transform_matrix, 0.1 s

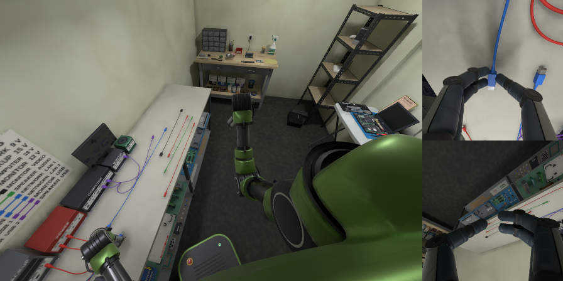R 584 -383 1201, 27 12 -96, -39 92 0, 16, tips 0 -17 130, 12 16 131, -12 16 131. L 365 368 892, 5 -6 -100, 70 71 -1, 10, tips 0 13 145, 12 -14 147, -12 -14 146. Base. Head -24 50. Camera 103 -32 1756, 58 -26 -77, -41 -91 0
right matrix: -0.881 -0.388 0.271 0.584 -0.369 0.922 0.119 -0.383 -0.296 0.005 -0.955 1.201; gripper: 0.016; thumb: 0.000 -0.017 0.130; index: 0.012 0.016 0.131; middle: -0.012 0.016 0.131
left matrix: -0.709 0.703 0.053 0.365 0.700 0.711 -0.063 0.368 -0.082 -0.007 -0.997 0.892; gripper: 0.010; thumb: 0.000 0.013 0.145; index: 0.012 -0.014 0.147; middle: -0.012 -0.014 0.146
base: 0.000 0.000 0.000
head: -0.420 0.874

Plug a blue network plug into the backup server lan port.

right matrix: -0.881 -0.388 0.269 0.584 -0.369 0.922 0.119 -0.383 -0.294 0.006 -0.956 1.201; index: 0.012 0.017 0.131; middle: -0.012 0.017 0.131
left matrix: -0.867 0.495 0.057 0.359 0.492 0.868 -0.062 0.392 -0.080 -0.026 -0.996 0.931; gripper: 0.000; thumb: 0.000 0.005 0.142; index: 0.012 -0.006 0.144; middle: -0.012 -0.006 0.143
